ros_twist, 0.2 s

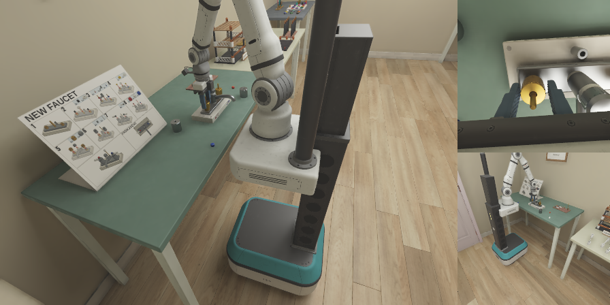R 395 -132 935, 1 0 -100, -1 -100 0, 41. Base. Camera -87 745 1457, 31 -70 -64, -93 -35 -8

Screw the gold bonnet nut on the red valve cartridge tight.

twist: {linear: {x: 0.000, y: -0.001, z: -0.002}, angular: {x: -0.02, y: 0.01, z: 2.08}}
gripper: {position: 0.041}
cmd_vel: {linear: {x: 0.000, y: 0.000}, angular: {z: 0.00}}
